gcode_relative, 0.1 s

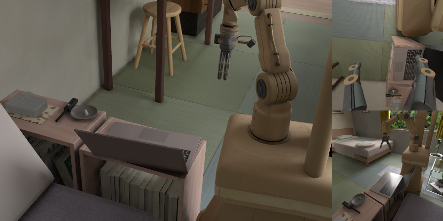R 240 -281 383, 0 0 -100, 0 100 0, 106, tips 0 -63 122, 10 62 123, -10 62 123. Camera 120 1108 1066, 19 -83 -53, -97 -24 3

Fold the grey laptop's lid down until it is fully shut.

G91 G1 X1.1 Y4.8 Z-0.8 A-0.3 B0.0 C-2.0 S105.9
M100 (thumb) 0.0 2.0 0.0
M100 (index) 0.0 -2.0 0.0
M100 (middle) 0.0 -2.0 0.0
